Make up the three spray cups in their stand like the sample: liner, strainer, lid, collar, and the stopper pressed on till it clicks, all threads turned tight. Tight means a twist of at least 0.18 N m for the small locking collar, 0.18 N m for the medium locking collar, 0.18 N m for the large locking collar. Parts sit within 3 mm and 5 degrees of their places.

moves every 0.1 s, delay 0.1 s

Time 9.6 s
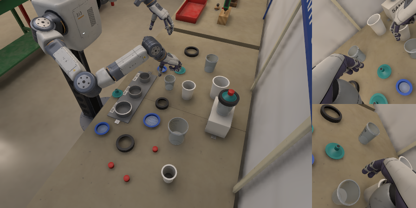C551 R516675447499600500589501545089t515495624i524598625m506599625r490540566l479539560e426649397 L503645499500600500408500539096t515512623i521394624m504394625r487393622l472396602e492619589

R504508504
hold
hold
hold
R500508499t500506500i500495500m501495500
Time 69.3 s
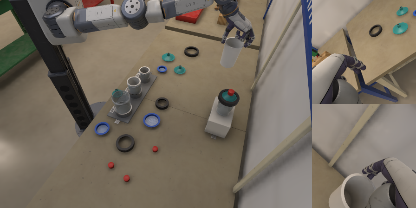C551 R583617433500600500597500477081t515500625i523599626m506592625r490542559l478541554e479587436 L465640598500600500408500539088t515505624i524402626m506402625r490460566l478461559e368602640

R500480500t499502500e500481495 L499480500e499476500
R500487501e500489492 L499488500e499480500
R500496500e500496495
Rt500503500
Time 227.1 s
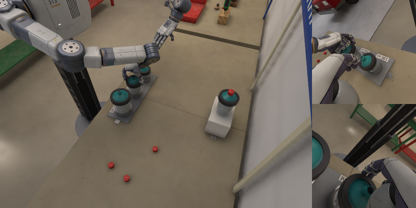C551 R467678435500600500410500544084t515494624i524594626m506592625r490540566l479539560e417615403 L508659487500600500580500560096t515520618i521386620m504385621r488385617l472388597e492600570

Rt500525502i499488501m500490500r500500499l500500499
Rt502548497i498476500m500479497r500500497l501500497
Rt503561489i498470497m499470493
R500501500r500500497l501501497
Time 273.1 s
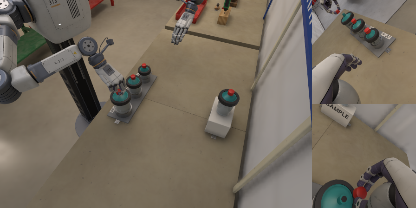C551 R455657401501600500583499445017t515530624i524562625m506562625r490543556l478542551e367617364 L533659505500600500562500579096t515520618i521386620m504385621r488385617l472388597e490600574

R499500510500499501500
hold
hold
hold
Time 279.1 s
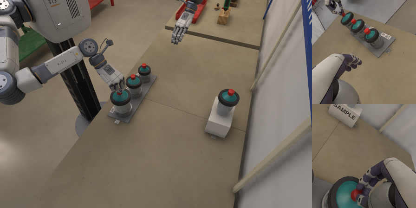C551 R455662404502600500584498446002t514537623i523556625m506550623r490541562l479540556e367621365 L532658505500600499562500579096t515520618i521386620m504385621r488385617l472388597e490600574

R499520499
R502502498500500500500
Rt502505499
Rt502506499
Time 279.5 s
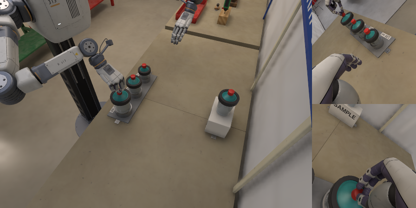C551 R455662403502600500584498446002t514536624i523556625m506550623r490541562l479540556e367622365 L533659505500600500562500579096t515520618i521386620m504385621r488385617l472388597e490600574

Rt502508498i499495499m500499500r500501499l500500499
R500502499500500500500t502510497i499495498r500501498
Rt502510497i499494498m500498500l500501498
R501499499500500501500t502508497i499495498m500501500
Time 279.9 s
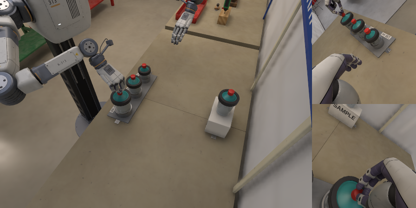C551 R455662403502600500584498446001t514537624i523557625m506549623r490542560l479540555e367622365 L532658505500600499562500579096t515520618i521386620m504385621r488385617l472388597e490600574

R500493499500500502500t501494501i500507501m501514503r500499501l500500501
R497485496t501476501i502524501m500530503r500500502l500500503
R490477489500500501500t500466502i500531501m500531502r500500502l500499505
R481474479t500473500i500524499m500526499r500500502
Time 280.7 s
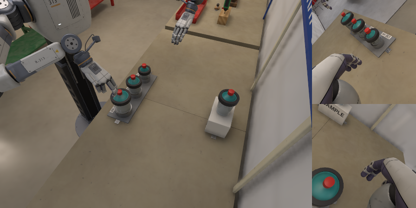C551 R441649388500600500584500446071t515504624i524589626m507590625r490541564l478540559e349612359 L533659505500600500562500579096t515520618i521386620m504385621r488385617l472388597e490600574

R479491476
R488495486r500499501
R496498494
hold
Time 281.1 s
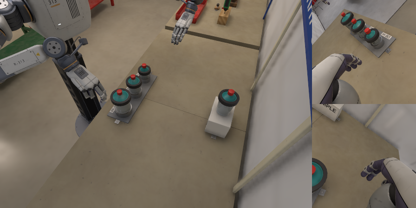C551 R435646381500600500584500446071t515504624i524589626m507590625r490540566l478540559e339609359 L532659505500600500562500579096t515520618i521386620m504385621r488385617l472388597e490600574

R500500500
hold
hold
hold
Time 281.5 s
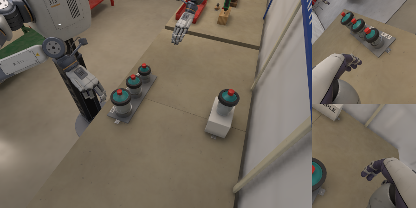C551 R435646381500600500584500446071t515504624i524589626m507590625r490540566l478540559e339609359 L533659505500600500562500579096t515520618i521386620m504385621r488385617l472388597e490600574

hold
hold
hold
hold
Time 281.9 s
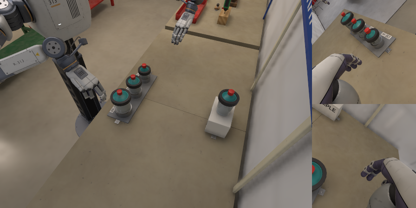C551 R435646381500600500584500446071t515504624i524589626m507590625r490540566l478540559e339609359 L533659505500600500562500579096t515520618i521386620m504385621r488385617l472388597e490600574

hold
hold
hold
hold
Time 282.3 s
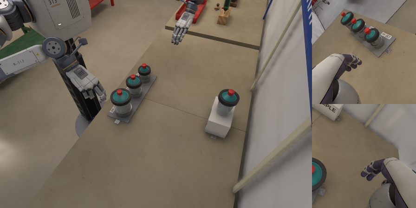C551 R435646381500600500584500446071t515504624i524589626m507590625r490540566l478540559e339609359 L533659505500600500562500579096t515520618i521386620m504385621r488385617l472388597e490600574

done
